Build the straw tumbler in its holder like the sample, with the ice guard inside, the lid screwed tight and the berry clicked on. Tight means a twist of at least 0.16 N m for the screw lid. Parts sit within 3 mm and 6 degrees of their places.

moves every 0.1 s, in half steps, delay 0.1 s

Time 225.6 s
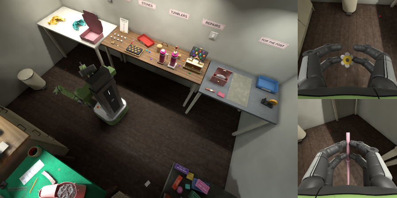C562 R240901608453552571583500556002t519493646i518511646m482510646r482492646e331910538 L176906497437571532546500589023t518520631i518481631m482477631r482523632e277902454

R502458500e500458500 L500460498e500460500
R500458500e500458500 L502458500e500460500
R502460500e500458500 L502458500e500460500
R502458498e500460500 L502458500e500460500
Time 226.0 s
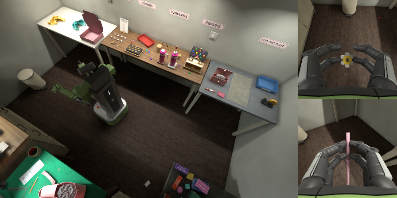C562 R240893608453552571583500556002t519493646i518511646m482510646r482492646e331901538 L176898497437571532546500589023t518520631i518481631m482477631r482523632e277893454

R502458498e500460500 L500458498e500460500
R500458500e498460500 L502458500e500460500
R500460500e498460500 L502458500e500460500
R502460500e500462500 L502460500e500460500
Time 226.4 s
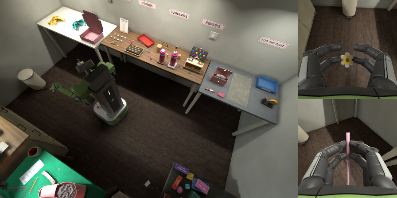C562 R240884608453552571583500556002t519493646i518511646m482510646r482492646e331892538 L176889497437571532546500589023t518520631i518481631m482477631r482523632e277885454

R502456500e498460500 L500456498e498458500
R502458500e498460500 L502458500e498460500
R502460500e500460500 L502458500e498462500
R502462498e500462500 L502462500e500462500
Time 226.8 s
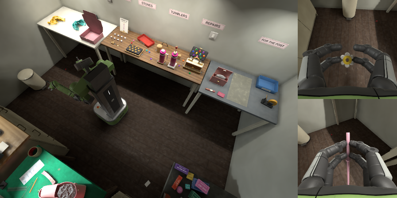C562 R240875608453552571583500556002t519493646i518511646m482510646r482492646e331882538 L176879497437571532546500589023t518520631i518481631m482477631r482523632e277874454

R502458498e498460500 L500458498e498460500
R500460500e498460500 L502460500e500462500
R500460500e498460500 L502460500e500462500
R502460500e500462500 L502460500e500462500
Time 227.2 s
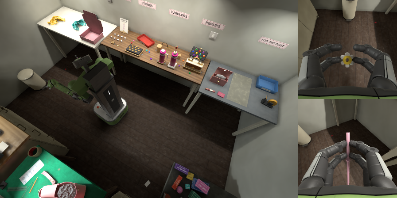C562 R240867608453552571583499556002t519493646i518511646m482510646r482492646e331873538 L176871497437571532546500589023t518520631i518481631m482477631r482523632e277866454

R502460500e500462500 L500460498e498462500
R502462500e500462500 L502462500e498462500
R502462498e500462500 L502462500e500462500
R502458498e498462500 L502458500e498460500
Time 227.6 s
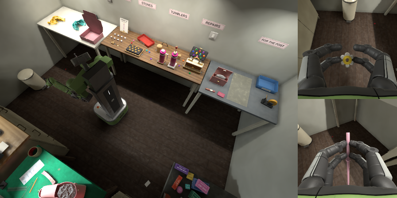C562 R240859608453552571583500556002t519493646i518511646m482510646r482492646e331867538 L176864497437571532546500589023t518520631i518481631m482477631r482523632e277860454

R502460500e498462500 L502460498e498462500
R502462500e498462502 L502460500e498462500
R502462500e500462500 L502462500e498462500
R502464500e500464500 L502462500e500464500
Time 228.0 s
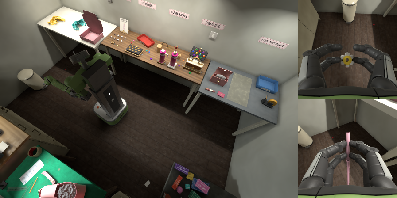C562 R240851608453552571583500556002t519493646i518511646m482510646r482492646e331859538 L176856497437571532546500589023t518520631i518481631m482477631r482523632e277852454

R502470500e500466500 L502468498e500468500
R502476498e502472498 L500476498e502472500
R502482498e500480500 L500484500e500480500
Re500490500 L502490500e500490500
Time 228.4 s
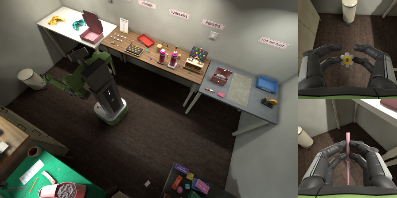C562 R240846608453552571583500555002t519493646i518511646m482510646r482492646e331852538 L175850497437571532546500589023t518520631i518481631m482477631r482523632e278845454

R500496500
hold
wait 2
R502496500e500498500 Le498498500
R502492500e500494500 L502492500e498494500
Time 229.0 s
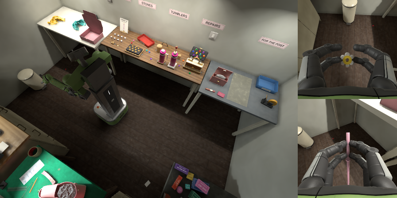C562 R240845608453552571583500556002t519493646i518511646m482510646r482492646e331851538 L176850497437571532546500589023t518520631i518481631m482477631r482523632e278844454

R502486500e498488500 L502484500e498486500
R502478498e498480500 L502476500e498480500
R502472498e500474500 L502472498e498474500
R502466500e498470502 L502466498e498468500
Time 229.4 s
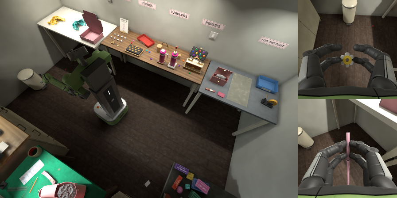C562 R240842608453552571583500556002t519493646i518511646m482510646r482492646e331849538 L176847497437571532546500589023t518520631i518481631m482477631r482523632e278841454

R502460500e496466502 L502460500e496464502
R502456500e496462502 L502456500e494462501
R502456500e498462502 L502456500e496462502
R502460500e498464502 L502462498e498464500
